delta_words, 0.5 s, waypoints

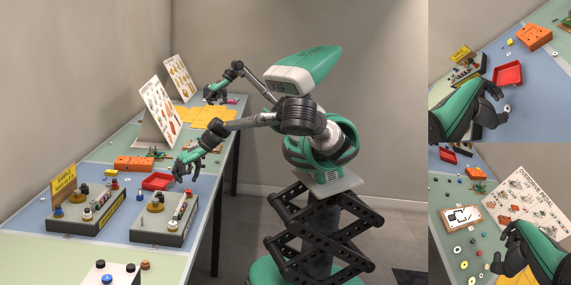R 35 501 2008, 1 100 0, -93 1 -35, 16, tips 17 25 107, 17 68 108, 6 43 74, -10 40 66, -22 39 60. L -66 613 1377, -1 100 1, 99 0 12, 32, tips 15 -24 124, 23 -70 125, 6 -71 125, -10 -40 66, -22 -39 60. Base. Camera 663, 2 33 95, 100 -5 0

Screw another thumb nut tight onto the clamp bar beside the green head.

R right 0 open 1t500499501i500500500m500500500r500501499l500501500 L right 1 down 37 near 5 open 1t500500500i500500500m500500500r500500500l500500500 B500500500
